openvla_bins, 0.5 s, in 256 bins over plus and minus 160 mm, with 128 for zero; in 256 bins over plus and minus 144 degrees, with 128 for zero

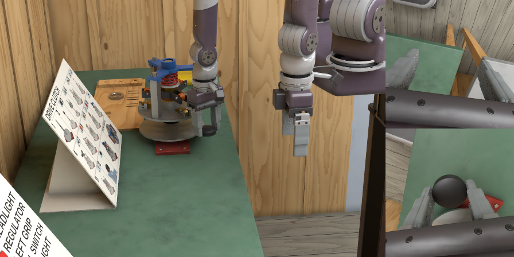R 40 -1 1827, 5 90 43, -82 28 -50, 51. L 217 24 1374, 3 91 42, 9 42 -91, 94. Base. Camera 856, -3 -91 -42

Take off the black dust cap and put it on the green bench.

129 174 152 128 128 128 113 128 128 128 128 128 128 255 128 128 128
